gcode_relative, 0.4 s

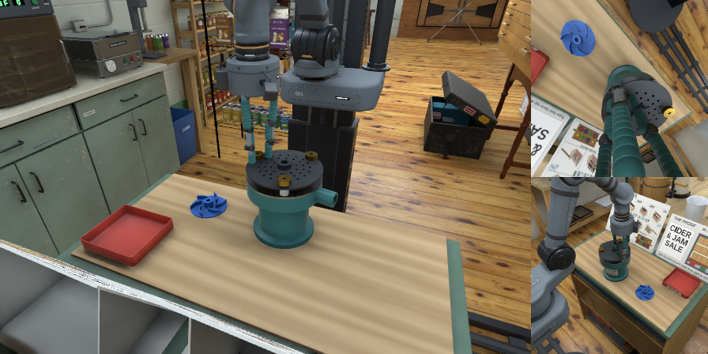R 510 -8 1013, 0 1 -100, -100 7 0, 33. Base. Camera 1078 255 1334, -78 -34 -52, -38 92 -2

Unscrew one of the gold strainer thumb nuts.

G91 G1 X0.0 Y0.0 Z0.0 A0.0 B-0.2 C2.2 S17.4
